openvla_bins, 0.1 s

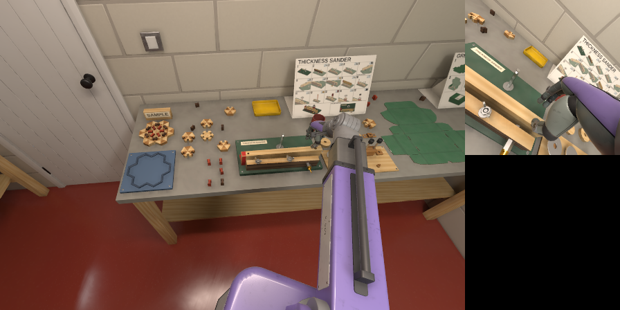R 333 -58 911, -1 61 79, -9 -79 61, 32, tips 15 24 122, 23 71 123, 6 71 123, -9 31 78, -19 32 71. Base. Camera 828, 0 -60 -80

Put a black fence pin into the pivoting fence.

147 126 128 128 128 128 87 128 128 128 128 128 128 128 128 128 128 128 128 128 128 128 128 128 128
